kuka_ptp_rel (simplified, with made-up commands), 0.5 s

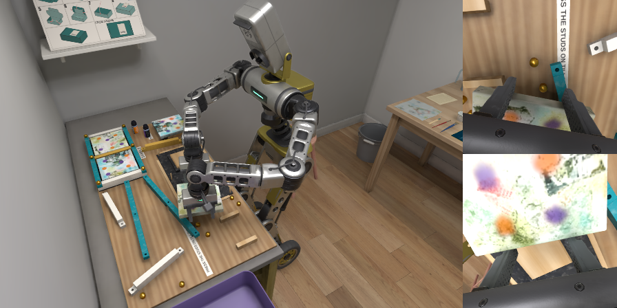R joints 81 -12 -80 55 -104 96 -4, 468 109 107, -1 -1 -100, 94 -34 -1, 66. L joints 79 43 -76 78 -100 94 103, 529 275 107, 1 1 -100, 94 -34 0, 66. Torso joints 404. Base. Camera 780 914 944, -39 -67 -63, -86 51 -1

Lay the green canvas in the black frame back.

R: GRIP(65.9)
L: GRIP(65.7)
SET_base({forward 0.0, left 0.0, turn_left -2.34})
